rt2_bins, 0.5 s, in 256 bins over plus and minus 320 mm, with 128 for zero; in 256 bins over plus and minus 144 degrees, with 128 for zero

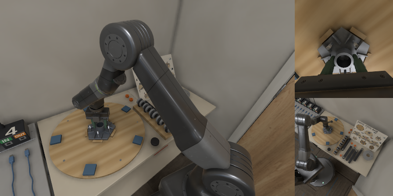R 558 287 40, -1 1 -100, -38 -92 -1, 49. Base. Camera 14 311 641, 69 -39 -61, -43 -90 9

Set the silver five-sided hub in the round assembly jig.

0 128 128 127 128 128 128 111 128 128 128
